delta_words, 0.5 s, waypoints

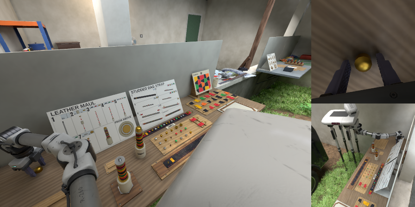R -592 596 371, 0 100 0, 1 0 100, 48. Base. Head -51 30. Camera 1391, 0 50 87, 100 0 0

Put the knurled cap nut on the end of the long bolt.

R down 2 tipaway 0 close 23 B500500500
